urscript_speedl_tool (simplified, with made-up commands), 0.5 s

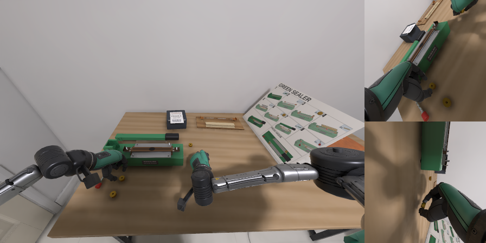R 121 471 311, 63 68 39, -52 0 85, 6, tips 16 32 124, 15 62 126, 7 45 65, -10 42 58, -22 41 53. L -231 450 257, 1 100 0, -48 0 -88, 14, tips 15 -26 124, 15 -67 125, 6 -43 74, -10 -40 66, -21 -39 59. Base. Head -12 29. Camera 495, 2 60 80, 100 -3 0

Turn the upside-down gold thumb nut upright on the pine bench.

right: speedl(in_tool([0.016, 0.000, 0.008, 0.00, -0.09, 0.00]), a=5)
right: rq_move(255)
right: set_thumb([-0.001, -0.006, 0.002])
right: set_index([0.000, 0.005, 0.002])
right: set_middle([0.000, -0.002, 0.003])
right: set_ring([0.000, 0.000, 0.000])
right: set_little([-0.001, -0.002, 0.002])
left: speedl(in_tool([0.000, 0.000, 0.000, 0.00, 0.00, 0.00]), a=5)
left: rq_move(219)
left: set_thumb([0.000, 0.000, 0.000])
left: set_index([0.000, 0.000, 0.000])
left: set_middle([0.000, 0.000, 0.000])
left: set_ring([0.000, 0.000, 0.000])
left: set_little([0.000, 0.000, 0.000])
set_base([0.000, 0.000, 0.000])
set_head([0.00, 0.00])
